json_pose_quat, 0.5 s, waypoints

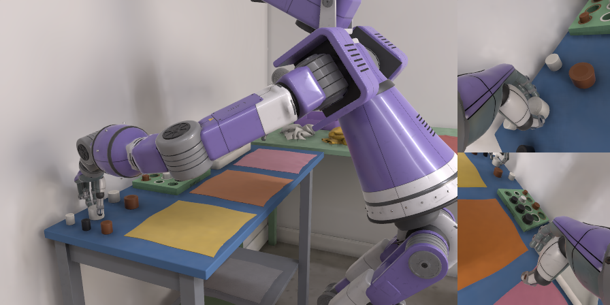R 433 -222 123, 0 0 -100, 84 54 0, 50, tips 15 15 124, 23 79 125, 6 79 125, -10 40 66. L 636 322 29, 0 0 -100, -91 42 0, 33, tips 15 -22 124, 23 -70 125, 6 -71 125, -10 -40 61. Base. Camera -226 1071 484, 49 -83 -27, -86 -50 -2
{"right": {"position": [0.433, -0.222, 0.123], "rotation": [0.002, 0.478, 0.878, 0.000], "gripper": 0.050, "thumb": [0.015, 0.015, 0.124], "index": [0.023, 0.079, 0.125], "middle": [0.006, 0.079, 0.125], "ring": [-0.010, 0.040, 0.066]}, "left": {"position": [0.636, 0.322, 0.029], "rotation": [0.002, -0.537, 0.843, 0.001], "gripper": 0.033, "thumb": [0.015, -0.022, 0.124], "index": [0.023, -0.070, 0.125], "middle": [0.006, -0.071, 0.125], "ring": [-0.010, -0.040, 0.061]}, "base": [0.000, 0.000, 0.000]}

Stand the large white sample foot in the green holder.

{"right": {"rotation": [0.000, 0.474, 0.881, -0.001], "gripper": 0.049, "thumb": [0.015, 0.014, 0.124]}, "left": {"position": [0.636, 0.322, 0.048], "gripper": 0.019, "thumb": [0.016, -0.031, 0.123], "index": [0.023, -0.065, 0.124], "middle": [0.006, -0.066, 0.123], "ring": [-0.010, -0.042, 0.057]}, "base": [-0.001, 0.000, 0.000]}
